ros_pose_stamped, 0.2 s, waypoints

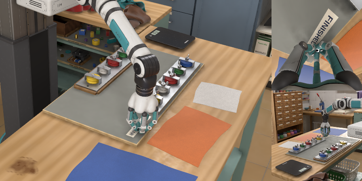R 753 -265 27, 0 0 -100, 97 -24 0, 13, tips 0 -12 145, 12 -5 145, 10 12 147, -10 13 146, -12 -6 145. Camera 1429 -1388 997, -45 72 -53, 82 57 7
pose: {position: {x: 0.7528, y: -0.2647, z: 0.0269}, orientation: {x: -0.786, y: -0.618, z: 0.000, w: 0.003}}
gripper: {position: 0.0131}
thumb: {thumb_x: 0.0000, thumb_y: -0.0121, thumb_z: 0.1451}
index: {index_x: 0.0117, index_y: -0.0051, index_z: 0.1451}
middle: {middle_x: 0.0096, middle_y: 0.0119, middle_z: 0.1465}
ring: {ring_x: -0.0097, ring_y: 0.0131, ring_z: 0.1464}
little: {little_x: -0.0124, little_y: -0.0061, little_z: 0.1453}

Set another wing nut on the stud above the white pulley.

pose: {position: {x: 0.7518, y: -0.2644, z: 0.0425}, orientation: {x: -0.781, y: -0.625, z: 0.000, w: 0.004}}
gripper: {position: 0.0000}
thumb: {thumb_x: 0.0000, thumb_y: -0.0076, thumb_z: 0.1428}
index: {index_x: 0.0052, index_y: -0.0017, index_z: 0.1409}
middle: {middle_x: 0.0023, middle_y: 0.0036, middle_z: 0.1410}
ring: {ring_x: -0.0026, ring_y: 0.0040, ring_z: 0.1403}
little: {little_x: -0.0061, little_y: -0.0001, little_z: 0.1411}
